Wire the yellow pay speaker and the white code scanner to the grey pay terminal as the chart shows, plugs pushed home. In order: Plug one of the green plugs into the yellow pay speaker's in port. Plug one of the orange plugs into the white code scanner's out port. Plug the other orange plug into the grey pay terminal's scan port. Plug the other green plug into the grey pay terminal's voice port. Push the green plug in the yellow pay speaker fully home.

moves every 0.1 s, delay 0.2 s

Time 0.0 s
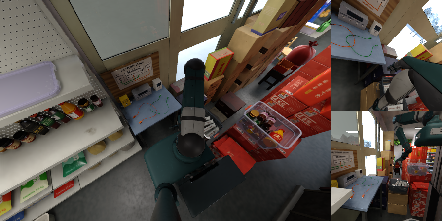C559 R534721348499600500513500599096t515488623i521606624m504606625e539590361

hold
Rm500498500
Ri498500500m500481499
Ri496500500m500456485
Ri495500500m501446462
Rm502460457
Ri498500500m502483470
Rm501496488
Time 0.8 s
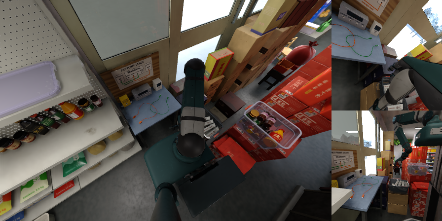C559 R534721348499600500513500599073t515488623i516604624m505548590e539590361

Rm500499494
Rt500501500i500499500m500500495
R503499500496502501500t500512501i500489501
R507497501489506503500t500513501i500487501
R512495500484511506500t500514501i500485501
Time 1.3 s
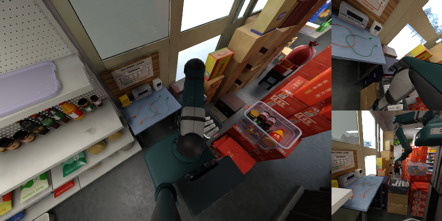C559 R534721348499600498514502599066t515492624i516601625m506544575e540589360

R516493499481514507500t500513500i500486500
R520491497481518508500t500513500i500487500
R523490496484521508500t500512500i500490500
R527489497488523507500t500509500i500492500m500500499
R531489501492525506500t500503500i500498500m500500501
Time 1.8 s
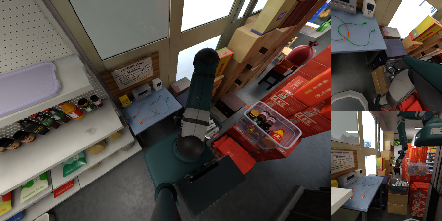C559 R542717346480593470539535585033t515513624i516579625m506544574e549571351

R534488503496526505500t500498500i500499500m500500501
R536487505500527503500t501509498i501489498m500500499
R537487505504527501500t500501500i499500500m500500499
R538488504507526500500
R539488503510525498500i499506501m500500501
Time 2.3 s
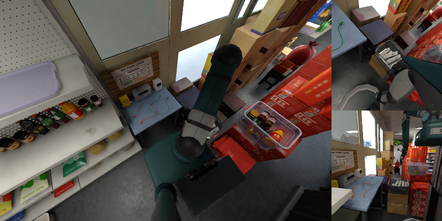C559 R558710349460590482571543556021t516521624i516570625m506543573e561563339

R540488503512524497500
R540488502513523496500i500501500
R540489500514523495500
R540490498516522493500
R540491497517521492500
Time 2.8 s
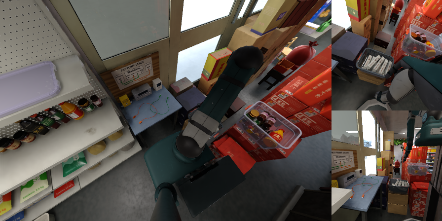C559 R579704352465591520592530526028t515517624i515576625m506543574e571560330

R541491496517520492500
R541491494518519492500
R541491492518519491500
R542491491519518490500
R543492489520518490500
